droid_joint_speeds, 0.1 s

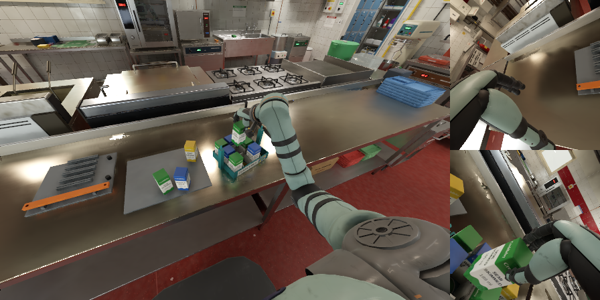R joints 34 28 5 116 61 -112 36, 539 -285 212, 29 -12 -95, 94 25 25, 40, tips 13 17 106, 20 69 107, 3 69 109. L joints 130 113 -113 111 -133 95 -148, 420 504 335, 0 0 -100, -77 -64 0, 81, tips 13 10 103, 18 -89 104, 3 -90 105. Torso joints 297. Base. Head -22 41. Camera 109 -30 569, 65 -28 -71, -37 -93 3

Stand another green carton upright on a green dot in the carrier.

[-0.15, -0.05, -0.12, -0.02, -0.30, 0.18, -0.06, 0.69, 0.000, 0.000, 0.000, 0.000, 0.000, 0.000, 0.000, 0.000, 0.000, 0.00, 0.00, 0.00, 0.00, 0.00, 0.00, 0.00, 0.00, 0.000, 0.000, 0.000, 0.000, 0.000, 0.000, 0.000, 0.000, 0.000, 0.000, 0.000, 0.000, 0.00, 0.00, 0.00]
